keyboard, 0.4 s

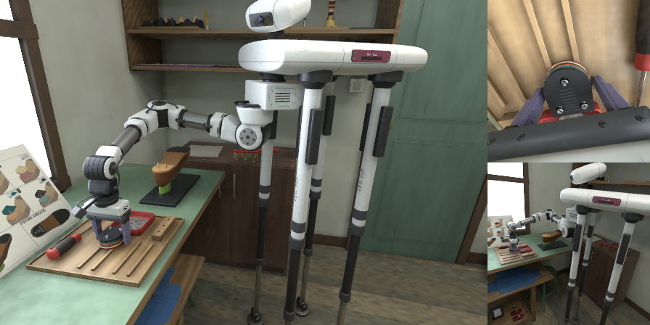R -379 494 679, 0 100 2, -98 -1 18, 80. Base. Camera 521, 1 35 94, 100 -2 0

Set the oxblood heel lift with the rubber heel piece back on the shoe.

> x16
